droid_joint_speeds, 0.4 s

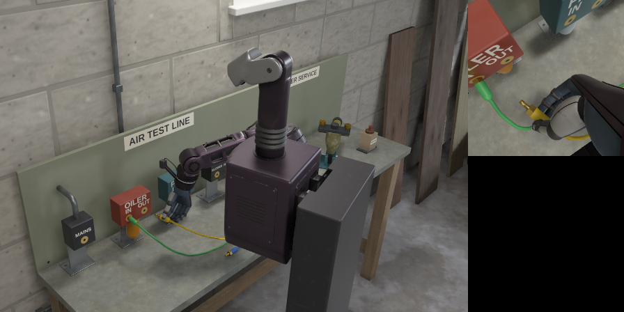R joints 55 59 -79 107 66 -60 137, 459 -180 161, 13 75 -65, 15 -66 -73, 11, tips 13 26 105, 18 50 106, 3 49 106, -11 44 103, -23 44 92. Torso joints 808. Base. Camera -324 861 1096, 41 -77 -48, -87 -48 3

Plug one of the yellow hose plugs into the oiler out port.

[-0.26, -0.05, 0.11, -0.27, 0.03, 0.44, 0.36, 1.00, 0.000, 0.005, 0.000, 0.000, 0.000, 0.000, -0.001, -0.002, 0.000, 0.000, 0.000, 0.000, 0.000, -0.002, 0.000, 0.000, 0.000, 0.000, 0.000]
